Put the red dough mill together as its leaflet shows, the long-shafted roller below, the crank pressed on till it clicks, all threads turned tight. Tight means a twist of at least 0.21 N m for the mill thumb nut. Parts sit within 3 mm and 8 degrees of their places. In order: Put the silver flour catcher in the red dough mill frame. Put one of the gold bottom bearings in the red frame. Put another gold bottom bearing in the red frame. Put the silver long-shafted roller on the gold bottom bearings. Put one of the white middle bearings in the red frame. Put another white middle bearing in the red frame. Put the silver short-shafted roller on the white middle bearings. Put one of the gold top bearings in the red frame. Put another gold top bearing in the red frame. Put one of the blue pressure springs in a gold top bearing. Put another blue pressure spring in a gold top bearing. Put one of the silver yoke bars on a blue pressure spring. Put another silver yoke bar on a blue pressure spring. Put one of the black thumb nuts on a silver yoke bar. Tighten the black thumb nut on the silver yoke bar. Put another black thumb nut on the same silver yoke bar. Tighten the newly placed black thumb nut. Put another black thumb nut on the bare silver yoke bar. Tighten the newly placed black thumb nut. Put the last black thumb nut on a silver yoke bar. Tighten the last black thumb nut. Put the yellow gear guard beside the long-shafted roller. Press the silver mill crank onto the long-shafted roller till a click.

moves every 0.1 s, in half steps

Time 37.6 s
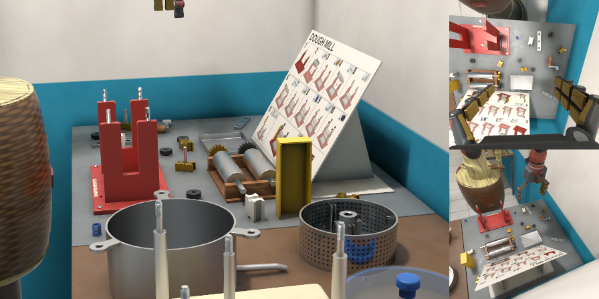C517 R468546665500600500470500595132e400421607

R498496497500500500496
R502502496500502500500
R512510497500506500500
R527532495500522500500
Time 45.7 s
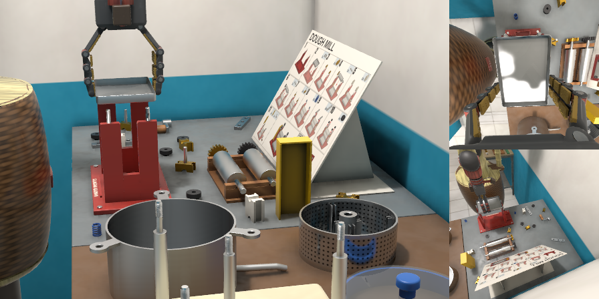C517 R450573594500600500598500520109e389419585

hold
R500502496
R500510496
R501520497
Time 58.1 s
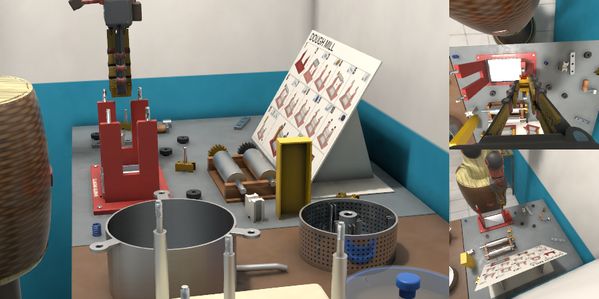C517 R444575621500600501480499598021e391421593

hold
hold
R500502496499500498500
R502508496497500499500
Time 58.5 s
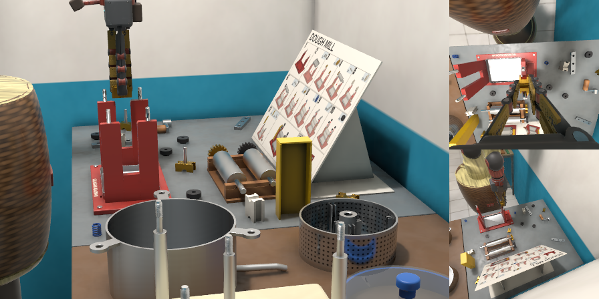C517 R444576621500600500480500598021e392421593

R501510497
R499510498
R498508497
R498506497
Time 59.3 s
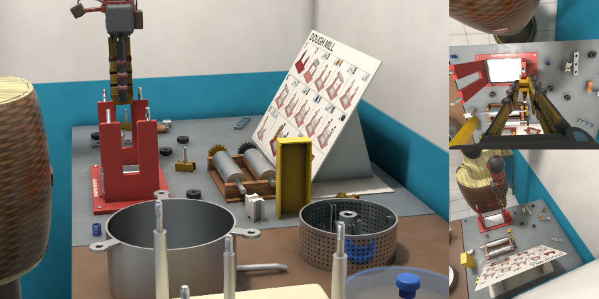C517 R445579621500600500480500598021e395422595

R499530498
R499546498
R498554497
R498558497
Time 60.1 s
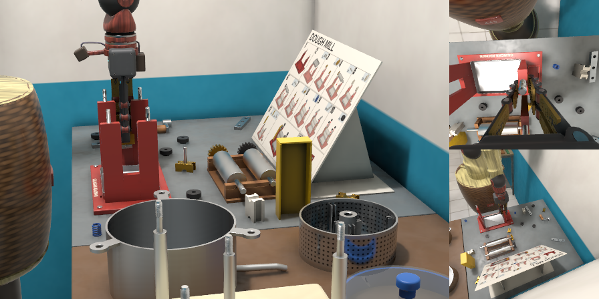C517 R445602621499600500480500598021e413434604

R498514497
R498504497
hold
hold
R499498498500500500512
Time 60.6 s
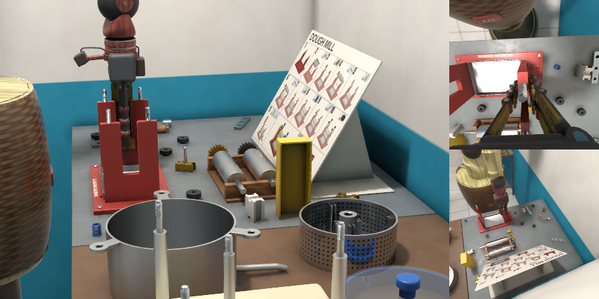C517 R445603621500600500480500598021e415435605

hold
hold
hold
hold
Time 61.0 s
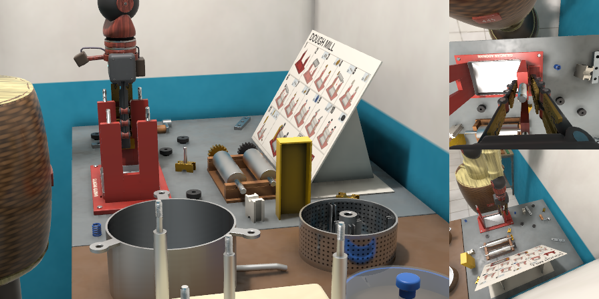C517 R445603621500600500480500598033e415436605

hold
hold
hold
R500482496
R501462497
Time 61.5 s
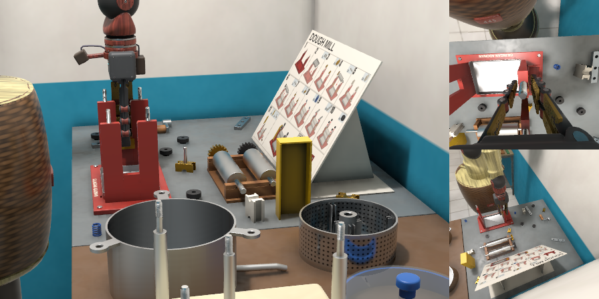C517 R445601621500600500480500598033e414435605

R499432498
R496408498
R501394497
R505392497500496500505
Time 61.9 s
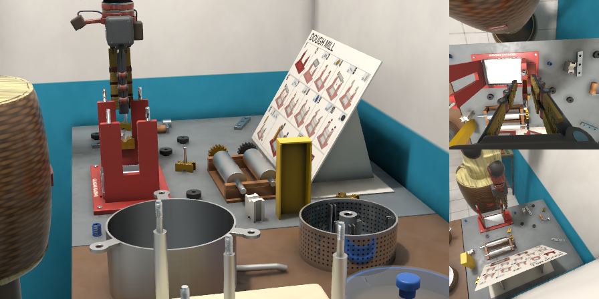C517 R445582621501600500480500598033e399425597

R522396489498480501500
R541404483497464502500
R564420474496452500500
R579438465497446499500
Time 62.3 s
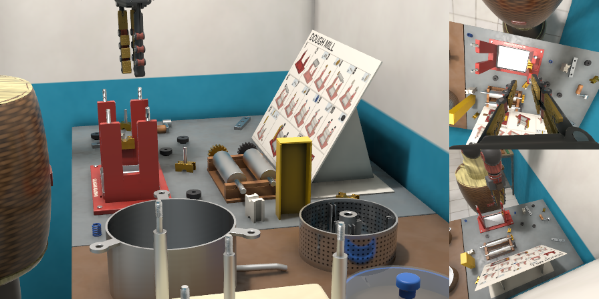C517 R455564617501600499454502589038e389418590

R591458457496440498500
R597470456496434498500
R597482456495428496500
R600488457497424495500
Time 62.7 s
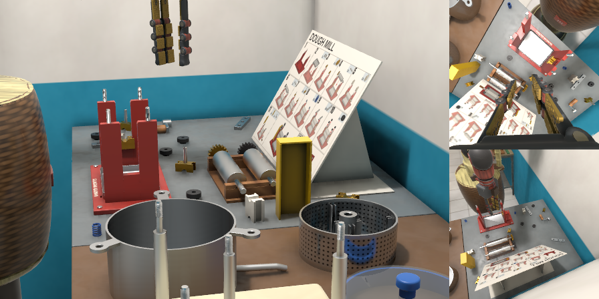C517 R475558608503600498417504556038e396419589

R599496455499422494500
R599502455498420492500
R599508455498420492500
R600512457500420493500
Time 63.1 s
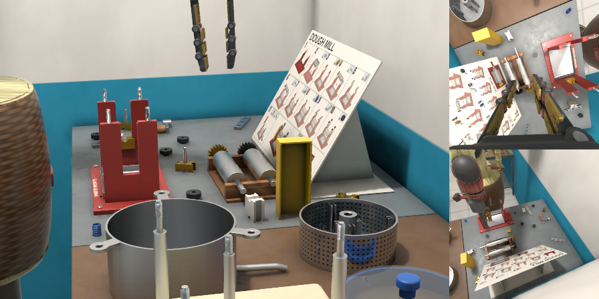C517 R497559599507600500400507501038e409423588

R600516457500420493500
R599518455502422492500
R597522456502424492500
R596526457503428493500
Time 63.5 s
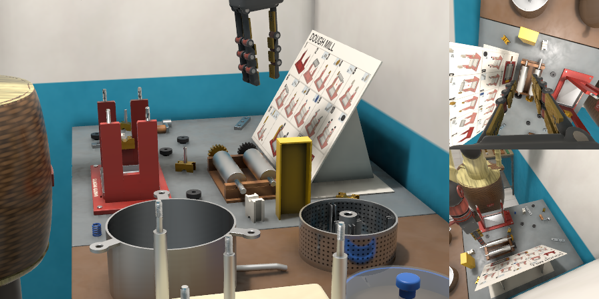C517 R518564590509599507416511447038e426430584

R595530460503432493500
R595532460503436493500
R590536460501444495500
R589540461502452496500
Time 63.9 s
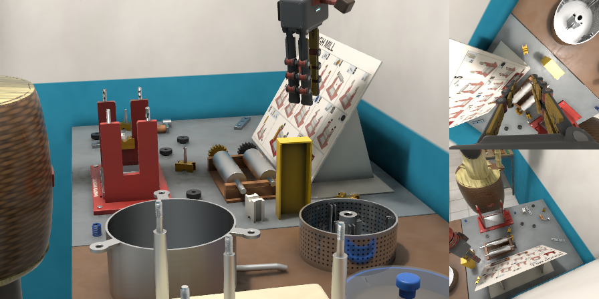C517 R538571582506599513447514416038e443443578

R585546463502464496500
R580554466502478496500
R562570475501490497500
R541586483
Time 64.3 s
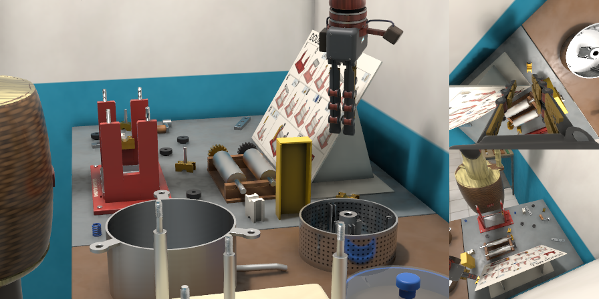C517 R554585575505599515460516410038e459460573

R516598493
R503598498
R496588500
R496572500
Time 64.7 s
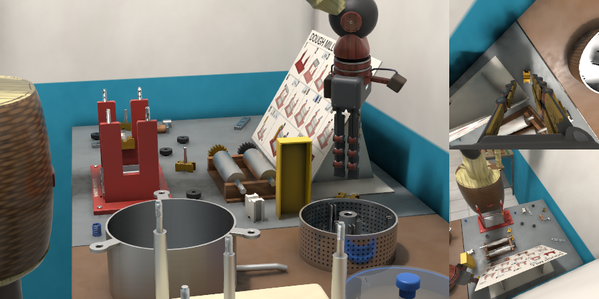C517 R555605574505599515460516410038e466473572

R497550502
R497530502
R497510502
hold
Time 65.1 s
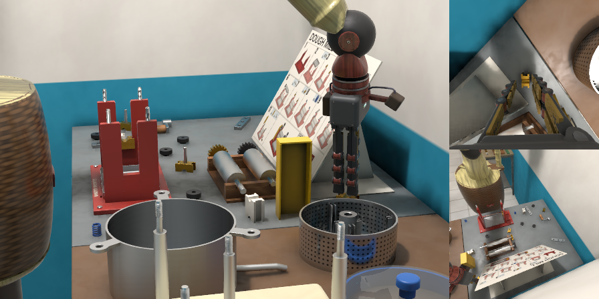C517 R555611574506599515460516410038e468477572

hold
hold
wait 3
R498496504
hold
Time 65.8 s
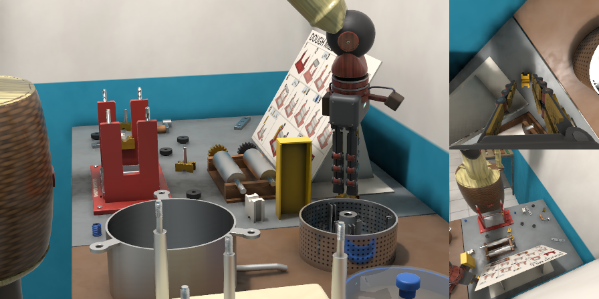C517 R555611574506599515460516410038e468477572

R497496502
hold
hold
R497504502
R495514503499500498500
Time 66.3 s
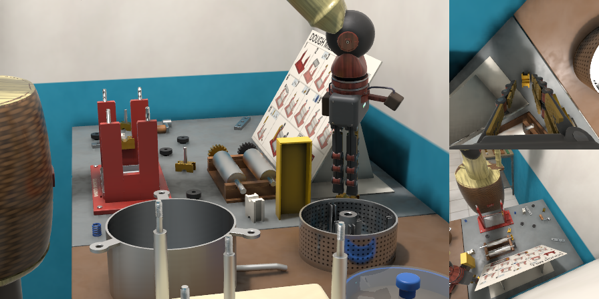C517 R555611575506599515460516410038e468478572

R495524503499502498500
R497526502
R497520499
R497512499
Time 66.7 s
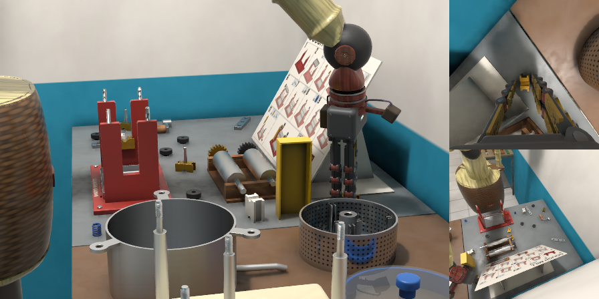C517 R555617575506599514459516410038e469481572

R498502501
hold
R497496502500500500473
hold
hold
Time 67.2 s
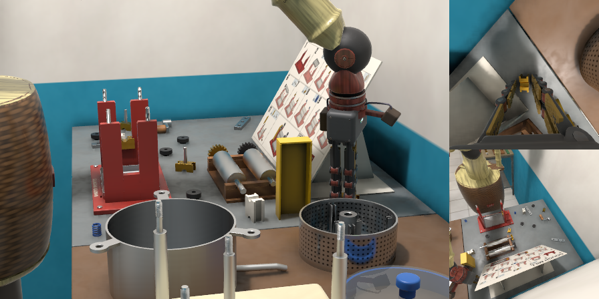C517 R555618575506599514459516410038e470482572

hold
hold
hold
hold
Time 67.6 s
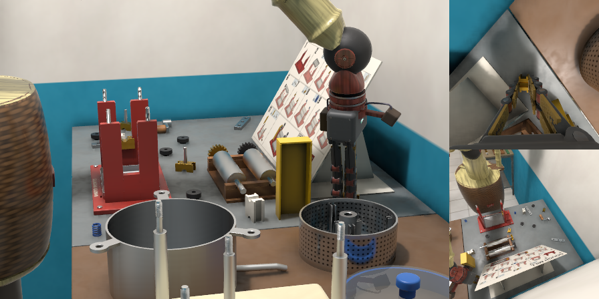C517 R555618575506599514459516410022e470482572

R498496501
hold
hold
hold
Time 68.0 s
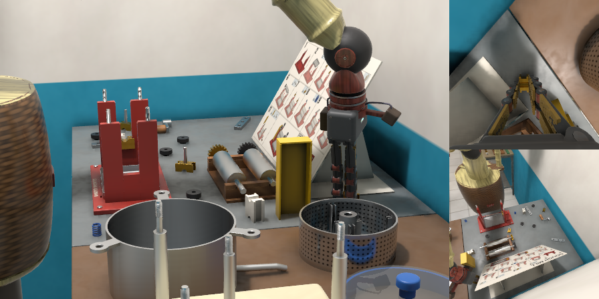C517 R555618575506599514459516410021e470482572

hold
R498482501
R498462501
R498428501
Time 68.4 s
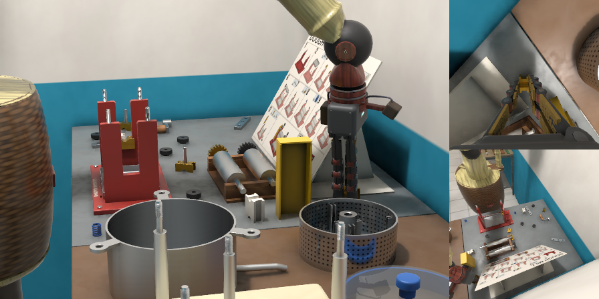C517 R555614575506599514459516410021e469479572

R497404502
R497390502
R494388501500502500500
R479392501498516501500
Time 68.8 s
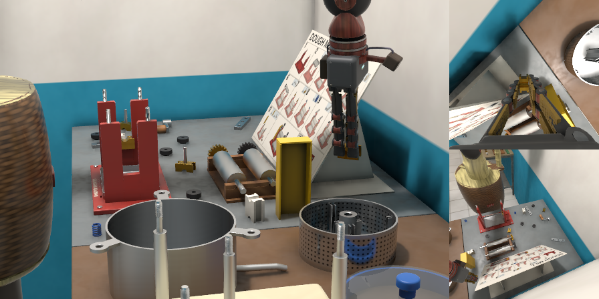C517 R554591575508599514458516411021e462466573

R459400501497534502500
R435414504498552504500
R417426505498564504500
R407440504496572505500
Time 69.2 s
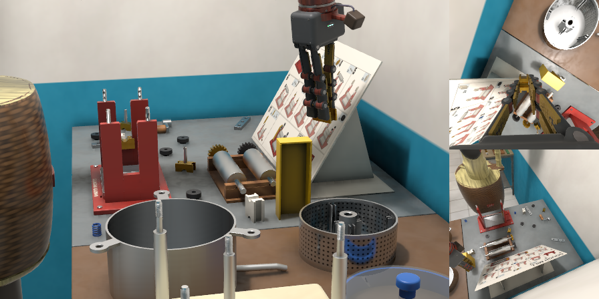C517 R540574575511599508426514434021e448448575

R404450506497578507500
R404460506498582508500
R404464506498584508500
R403470504500586507500
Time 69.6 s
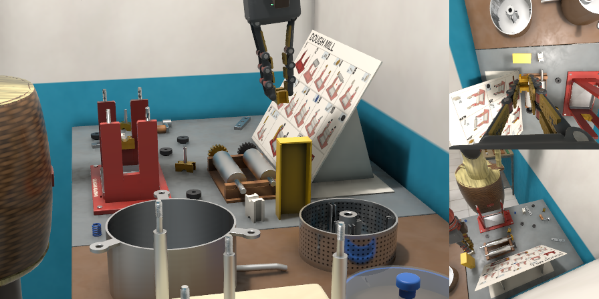C517 R520567576510599501401510488021e431434579

R403474504500586507500
R403478504500584507500
R403480504502584508500
R400484504502586508500
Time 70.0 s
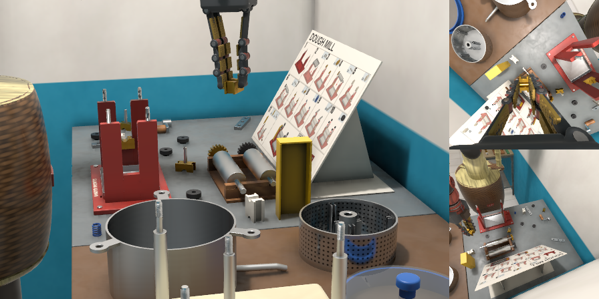C517 R499562577506600497413506549021e417427581

R397486503503584505500
R392488506503582505500
R389492505503578505500
R389498505505570504500
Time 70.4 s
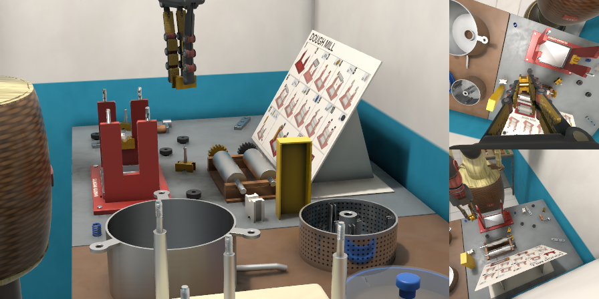C517 R476561578502600498454503589021e401421581

R392506506505560504500
R395516504502542503500
R404528503502524503500
R432542503501510502500
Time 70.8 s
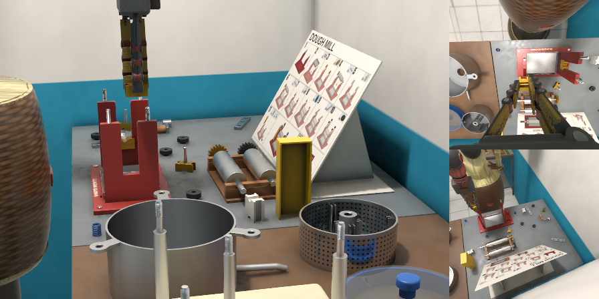C517 R456566580500600500480500598021e387419581

R462550499
R486542499
R497526499
R497510499
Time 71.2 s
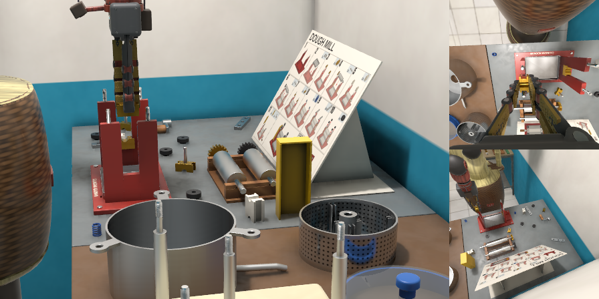C517 R453575580500600500480500598021e391421581

hold
hold
hold
hold
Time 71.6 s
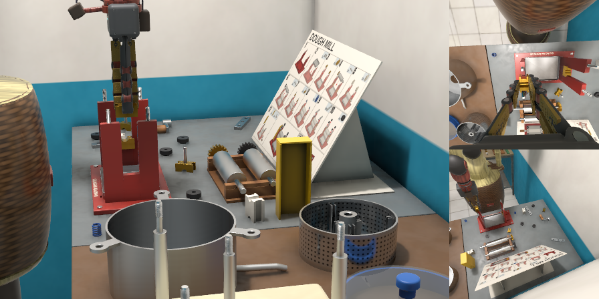C517 R453575580500600500480500598021e391421581

hold
R499496498
R500496496
hold
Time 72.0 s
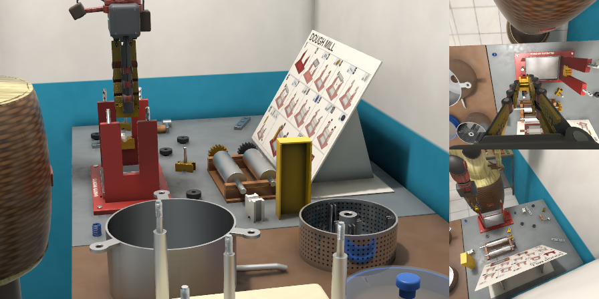C517 R453575580500600500480500598021e392421581

hold
hold
R501498497502502499500
R501500497
R501504497
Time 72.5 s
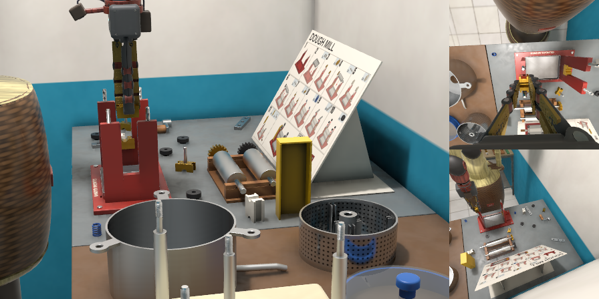C517 R453575579500600500481500598021e392421581

R499506498
R499508498
R497510499
R497510499
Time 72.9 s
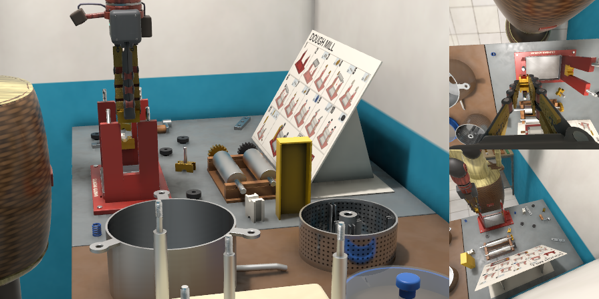C517 R453577579500600500481500598021e394422581

R499506498
R499502498
hold
hold
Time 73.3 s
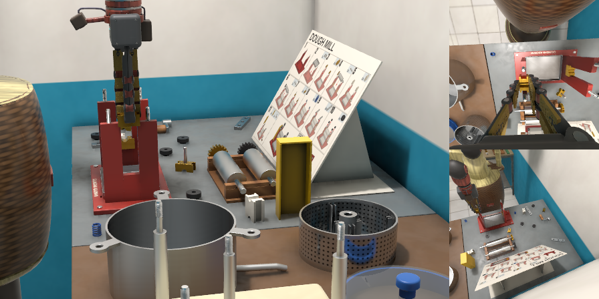C517 R453579579500600500481500598021e396422581

hold
hold
R497512499
R497530499
R499546498
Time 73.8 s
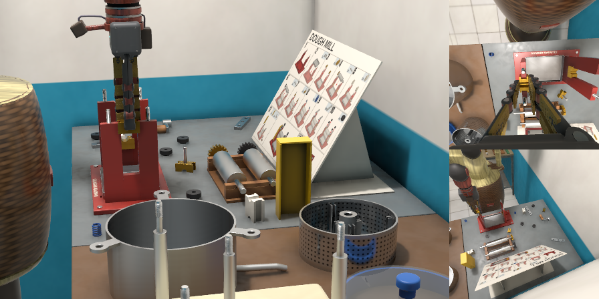C517 R453584579500600500481500598021e399424581

R499554498
R499560498
R499558498
R499550498
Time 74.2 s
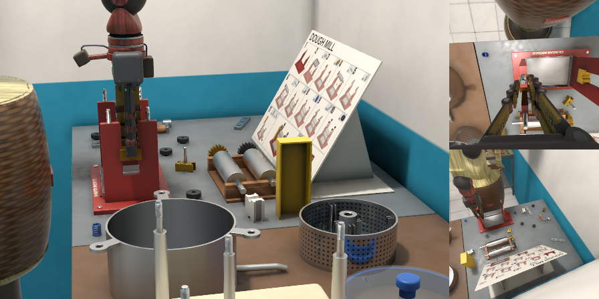C517 R453597579500600500481500598021e411431580

R496542498
R496528498
R499516498
R499506498
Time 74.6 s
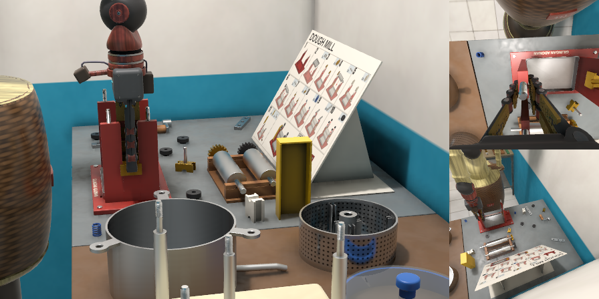C517 R453603579500600500480500598021e418435580

hold
hold
R499498498500500500512
hold
hold
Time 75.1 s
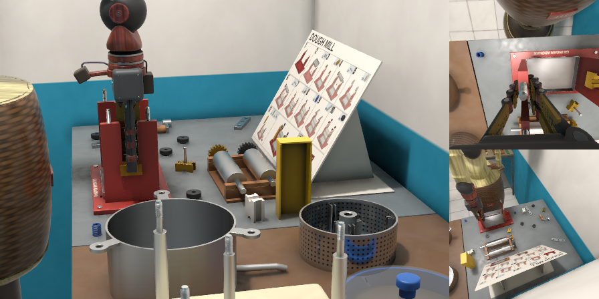C517 R453603579500600500480500598021e418435580

hold
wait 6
R497498499
hold
hold
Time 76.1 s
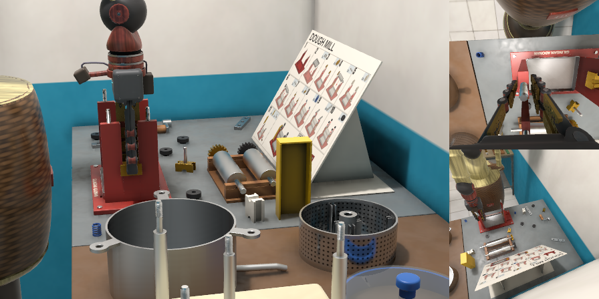C517 R453603579500600500480500598033e418435580

R498498501
hold
R497494499
R499480498
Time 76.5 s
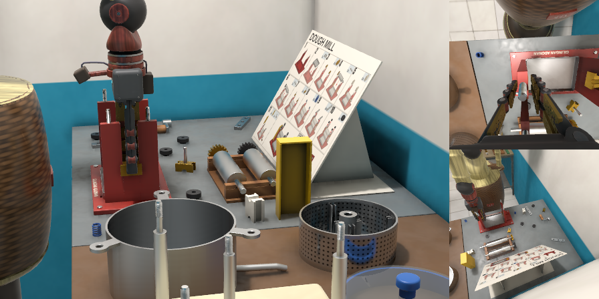C517 R453602579500600500480500598033e418435580

R499462498
R498434501
R498408501500496500500
R501394502500480500500
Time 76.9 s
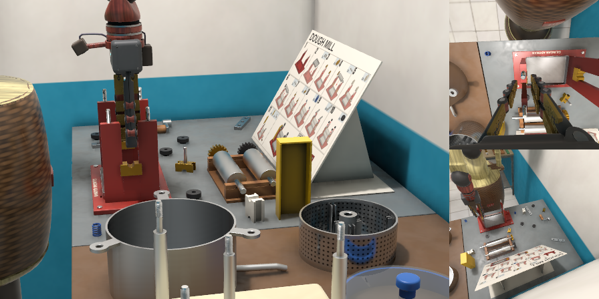C517 R453587579501600500478500597033e406427580

R508392505500464500517
R522394513500450500500
R536402521499440503500
R557432533499432503500
